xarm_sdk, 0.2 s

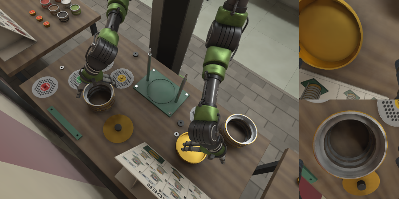R 458 -186 111, 0 0 -100, -70 71 0, 126, tips 0 -85 140, 12 84 141, -12 84 141. L 547 343 62, 0 0 -100, 0 100 0, 126, tips 0 85 140, 12 -84 141, -12 -84 141. Base. Camera 788 147 851, -45 -12 -89, -35 93 6
right.set_servo_cartesian([458.3, -186.5, 111.3, 179.9, 0.0, -135.2])
right.set_gripper_position(850)
right.move_thumb(0.0, -84.9, 139.6)
right.move_index(11.5, 83.7, 140.9)
right.move_middle(-11.5, 83.7, 140.9)
left.set_servo_cartesian([546.8, 343.2, 62.4, 180.0, 0.0, 179.8])
left.set_gripper_position(850)
left.move_thumb(0.0, 85.1, 139.8)
left.move_index(11.5, -83.7, 141.0)
left.move_middle(-11.5, -83.7, 141.0)
base.move(0.0, 0.0, 0.0)

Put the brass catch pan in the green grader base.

right.set_servo_cartesian([458.1, -186.6, 111.5, 179.9, 0.1, -135.2])
right.move_thumb(0.0, -85.1, 139.9)
right.move_index(11.5, 84.0, 140.7)
right.move_middle(-11.5, 84.0, 140.7)
left.set_servo_cartesian([530.8, 311.5, 63.0, 180.0, -0.1, 179.8])
left.move_thumb(0.0, 85.1, 140.1)
left.move_index(11.5, -84.0, 140.8)
left.move_middle(-11.5, -84.0, 140.8)
